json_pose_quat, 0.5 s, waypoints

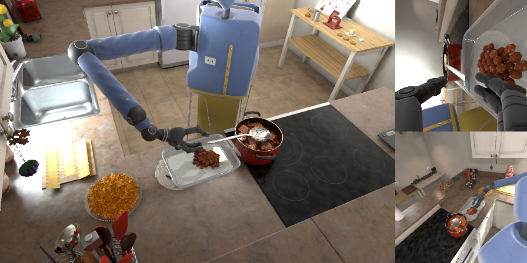R 625 1 123, -39 84 -37, 15 -34 -93, 60, tips 0 -42 176, 15 40 178, -15 40 178. Base. Camera 1519 129 1093, -69 -12 -71, -21 98 4
{"arm": {"position": [0.625, 0.001, 0.123], "rotation": [0.548, -0.809, -0.176, 0.121], "gripper": 0.060, "thumb": [0.000, -0.042, 0.176], "index": [0.015, 0.040, 0.178], "middle": [-0.015, 0.040, 0.178]}, "base": [0.000, 0.000, 0.000]}

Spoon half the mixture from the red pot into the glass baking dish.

{"arm": {"position": [0.603, 0.041, 0.119], "rotation": [0.600, -0.773, -0.163, 0.131], "thumb": [0.000, -0.043, 0.177]}}
